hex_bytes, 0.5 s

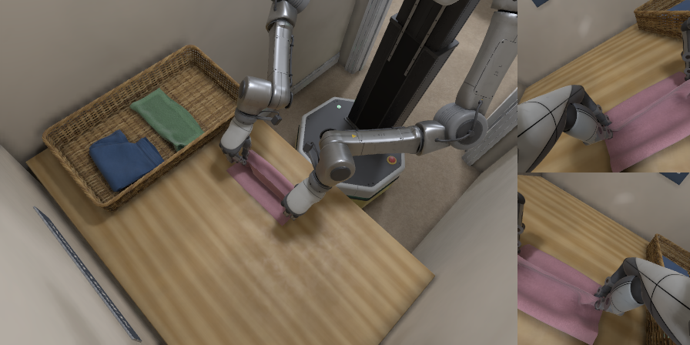R 7 1044 584, 19 98 0, -71 14 -69, 0, tips 17 42 136, 27 54 136, 6 51 135, -11 51 132. L 152 1044 436, 0 98 19, 71 -14 69, 0, tips 17 -40 136, 24 -54 136, 6 -52 136, -11 -51 131. Base. Camera 1089, 5 89 46, 100 -6 0

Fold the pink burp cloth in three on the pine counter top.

7EE84287E8267FB805FF28008008008008008008008008008008008007F47C087E7D38087FCFFF800800800800800800800800800800800800800800800
